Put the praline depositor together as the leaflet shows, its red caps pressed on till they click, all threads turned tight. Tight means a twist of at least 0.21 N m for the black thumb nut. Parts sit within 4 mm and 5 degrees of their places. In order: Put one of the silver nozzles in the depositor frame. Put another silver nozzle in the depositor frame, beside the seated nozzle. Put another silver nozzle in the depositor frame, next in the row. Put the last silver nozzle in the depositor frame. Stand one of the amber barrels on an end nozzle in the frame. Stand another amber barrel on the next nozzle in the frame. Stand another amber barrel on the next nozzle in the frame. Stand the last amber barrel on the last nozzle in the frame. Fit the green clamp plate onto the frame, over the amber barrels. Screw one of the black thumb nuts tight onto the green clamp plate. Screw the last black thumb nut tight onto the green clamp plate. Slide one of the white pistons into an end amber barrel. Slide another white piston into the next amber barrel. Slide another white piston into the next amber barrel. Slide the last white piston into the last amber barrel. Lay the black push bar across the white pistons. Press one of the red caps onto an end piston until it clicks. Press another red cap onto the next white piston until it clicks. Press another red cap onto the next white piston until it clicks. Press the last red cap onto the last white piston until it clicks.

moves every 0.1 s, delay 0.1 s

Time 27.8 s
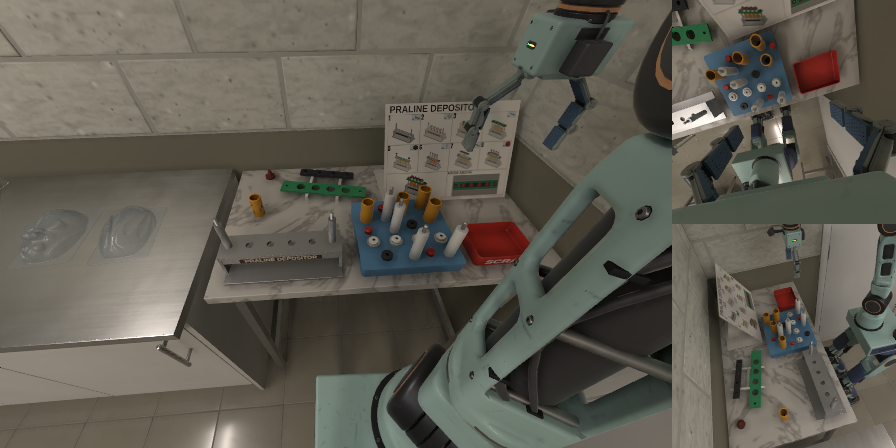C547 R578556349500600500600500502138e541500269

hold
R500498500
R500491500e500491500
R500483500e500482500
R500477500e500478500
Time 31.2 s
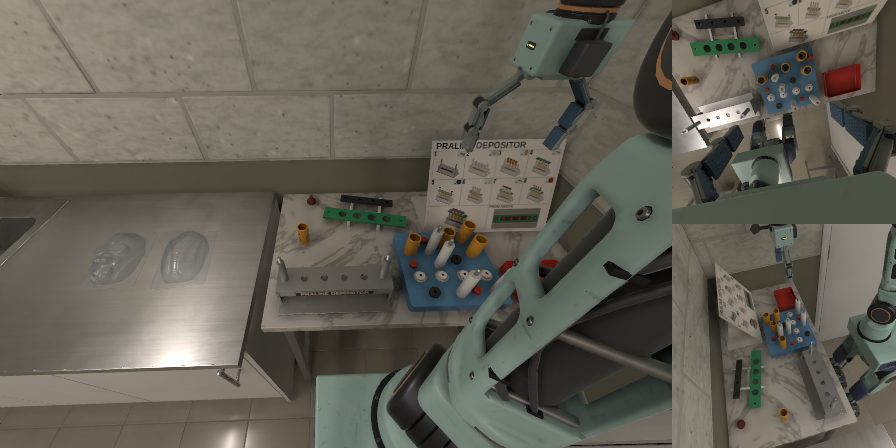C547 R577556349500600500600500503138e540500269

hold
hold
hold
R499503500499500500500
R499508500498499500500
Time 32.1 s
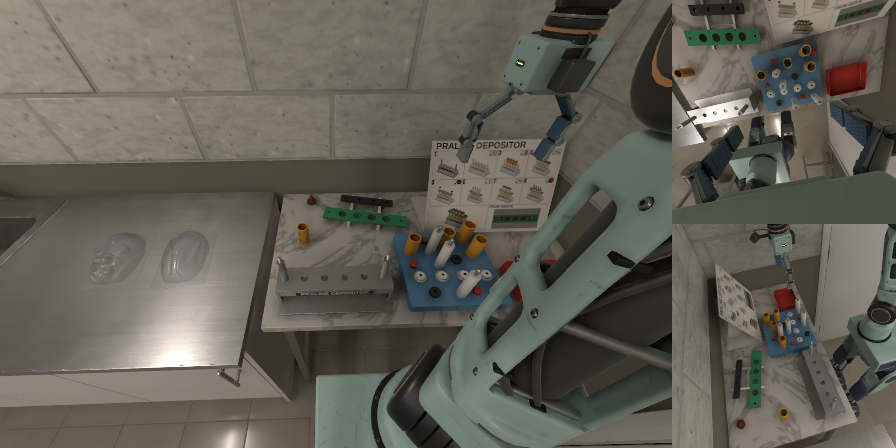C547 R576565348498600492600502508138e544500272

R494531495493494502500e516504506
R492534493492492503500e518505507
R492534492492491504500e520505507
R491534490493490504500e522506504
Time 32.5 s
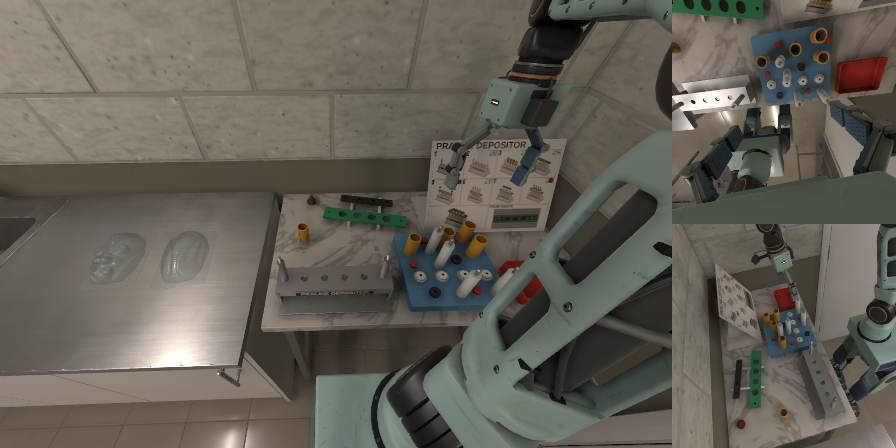C547 R573580345495598480598508518138e552502275

R488533488494489505500e525507501
R487529487495488505500e526507499
R487525487497487505500e527508496
R486522487498487505500e528509492
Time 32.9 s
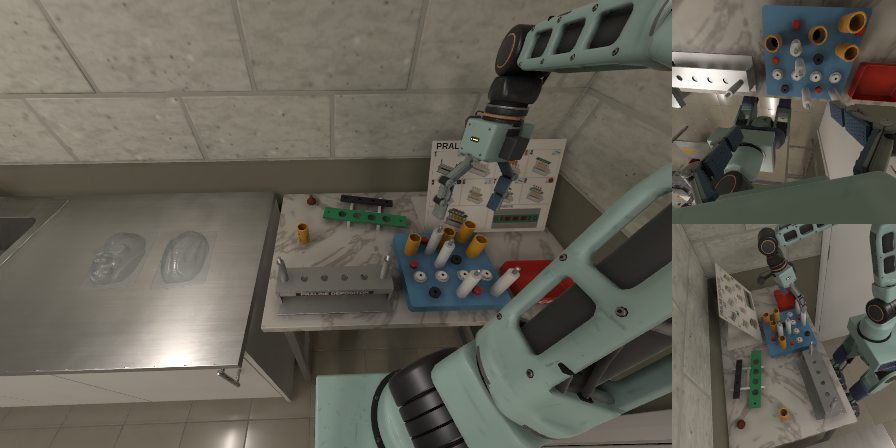C547 R568593340493596472592517535138e563506275

R486517486500487504500e528510489
R486513487502487504500e527510485
R487509488504487504500e526510482
R488505490506487503500e525510480
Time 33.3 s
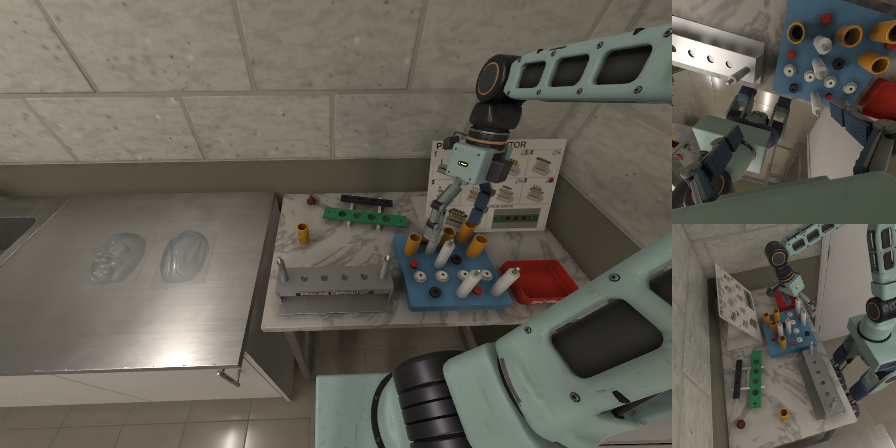C547 R562599334493596473582521553138e575510269

R490501491507488502500e523510479
R491498492508488502500e521511478
R493496493508490501500e517511478
R495495495508492500500e514510479
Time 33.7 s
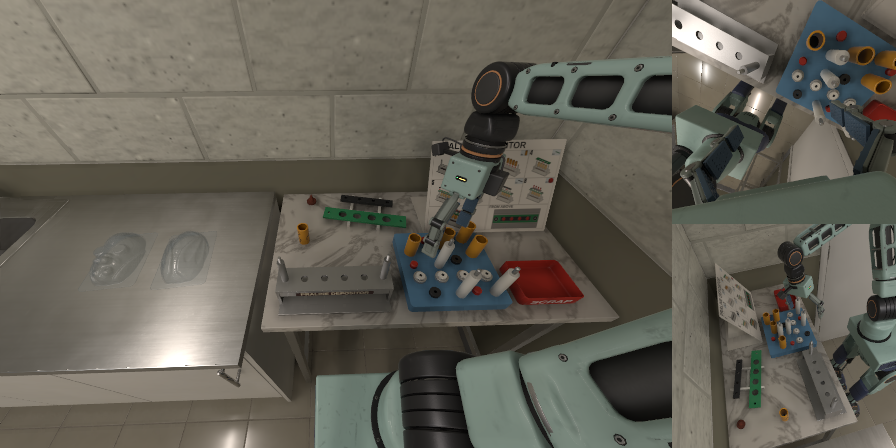C547 R558599331496599484571514569138e583514259

R496494496508492499500e512509480
R497493496507493499500e509507482
R498494497506495499500e507506484
R499495497506496499500
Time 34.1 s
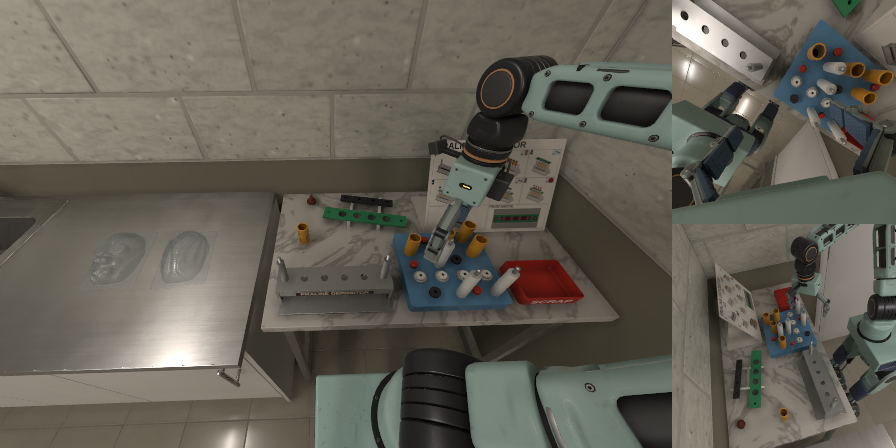C547 R557596329499600496563504577138e588518250

R500496498504497499500
R500498499502498499500
hold
hold
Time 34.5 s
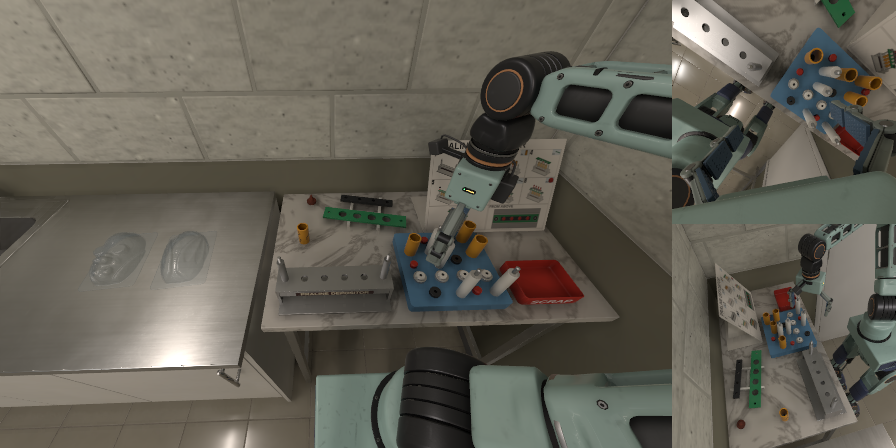C547 R556595328500600500561500579138e589519247

R500500500500500501460
R500503502500500500460
R501507504500501500460
R501510506500500500460
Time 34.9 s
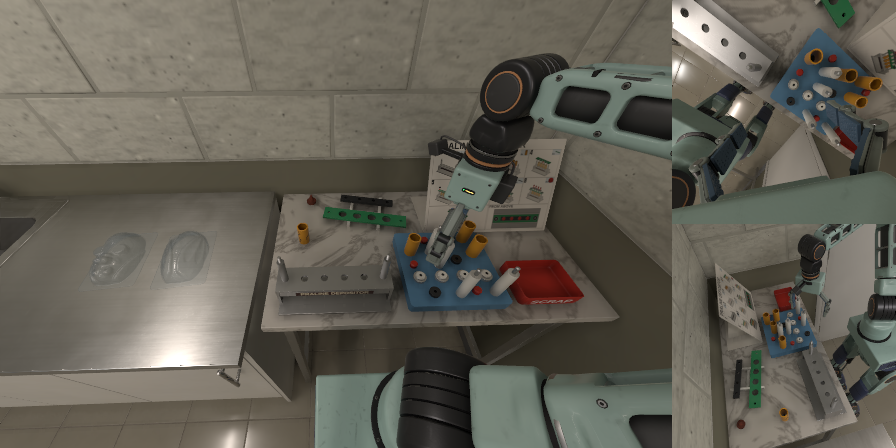C547 R557596329500600500561500579116e589519248

R502513506500500500460
R503516508500500500460
R503518510500500500462
R503522511
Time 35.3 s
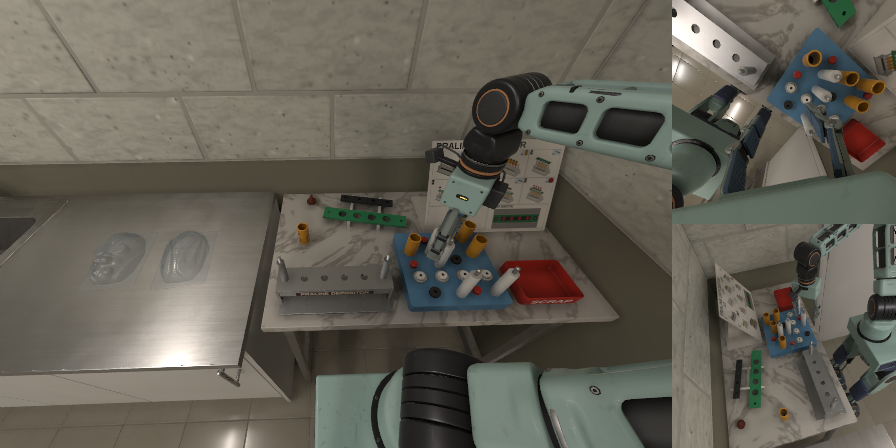C547 R558603333500600499561501579058e589518253

R503526510
R503530509
R503533508
R502537506
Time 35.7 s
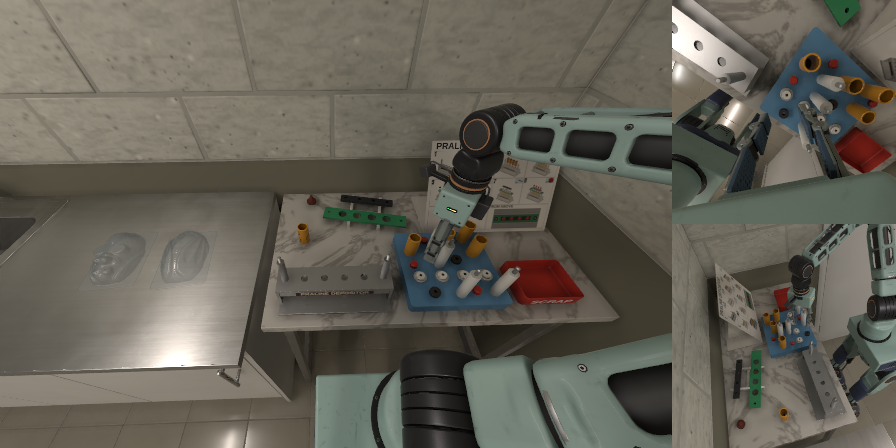C547 R559616337500600499561501579050e590519260

R501540504
R500538502e507507517
R500535501e507508516
R500528501e505507513
